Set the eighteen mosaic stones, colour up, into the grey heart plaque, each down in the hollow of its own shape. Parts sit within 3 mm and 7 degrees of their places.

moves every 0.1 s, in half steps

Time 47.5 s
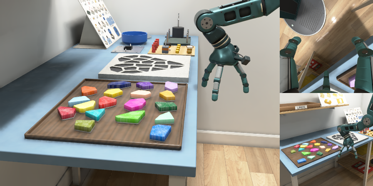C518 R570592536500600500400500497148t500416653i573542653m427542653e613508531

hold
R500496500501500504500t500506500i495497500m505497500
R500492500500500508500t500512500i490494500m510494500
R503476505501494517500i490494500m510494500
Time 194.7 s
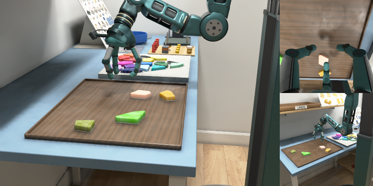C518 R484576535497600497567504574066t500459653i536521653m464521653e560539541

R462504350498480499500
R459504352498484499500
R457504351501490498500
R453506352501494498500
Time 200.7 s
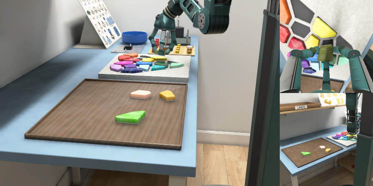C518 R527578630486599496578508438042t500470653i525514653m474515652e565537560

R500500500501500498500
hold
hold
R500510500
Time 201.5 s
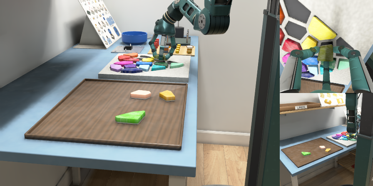C518 R527584630487599496578507438042t500470653i525514653m474515652e565537559

R500518500
R500512500
R500506500
R501502498
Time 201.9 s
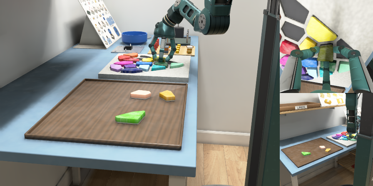C518 R527587630487599496578507438042t500470653i525514653m474515652e565537558

hold
R500500500
hold
Rt500504499i495497499m504497499
R500500500500498500500t500501500i498499500m501499500
Rt500499500i501500500m499500500
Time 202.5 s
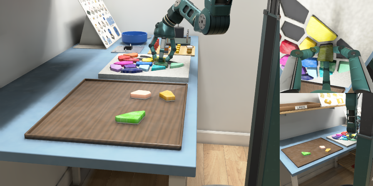C518 R527587630487599496579507439042t500470653i525514653m474515653e565537558

Rt500499500i501501500m499501500
Rt500498500i502501500m498501500
R500498500t500498500i503502500m497502500
R501494498t500495500i507504500m494503500
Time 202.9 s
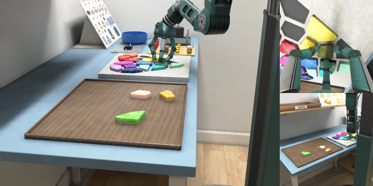C518 R527587630487599495579507439046t500468653i526515653m473516652e565537559

R497486497t500490500i511506500m488507500
R490480491501496498500t500490500m491505500
R473474473501490498500
R451470448501484498500
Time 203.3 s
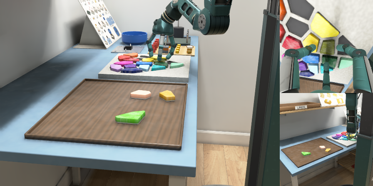C518 R524583627488599495581507442068t500457653i536521653m463521653e564538558

R432472421501476498500
R419476400501468498500
R419486388501464498500
R423492383501464498500
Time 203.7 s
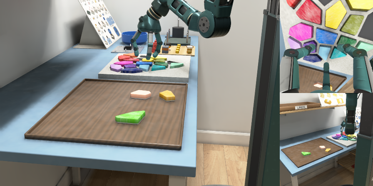C518 R508578607492599495592506461069t500457653i537521653m463522653e563539550

R430494379501462498500
R438496375501460498500
R443498370501458498500
R450498368500456500500
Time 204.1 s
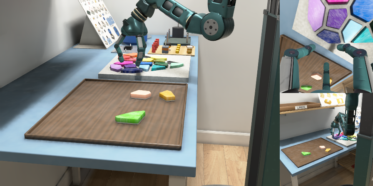C518 R494577580496600495599504490069t500457653i537521653m463522653e565539544

R458498364500456500500
R466500364500456500500
R473500362500456500500
R478500360500454500500
